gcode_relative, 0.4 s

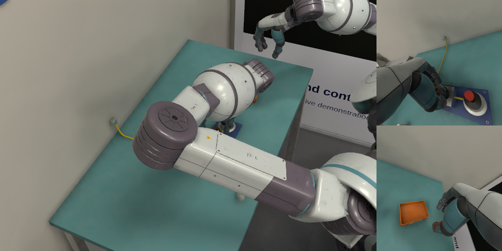R 689 -165 183, 0 0 -100, 100 0 0, 41, tips 22 28 153, 30 88 155, 6 89 154. L 603 174 84, -1 0 -100, -50 -87 0, 47, tips 22 -24 153, 30 -91 155, 5 -91 155. Camera -91 823 1133, 54 -42 -73, -65 -75 -5

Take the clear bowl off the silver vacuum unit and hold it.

T1 G91 G1 X0.0 Y0.2 Z0.0 A0.0 B0.0 C0.0 S41.0
T2 G91 G1 X-1.8 Y-0.8 Z-0.5 A-0.3 B-0.2 C-44.1 S47.1
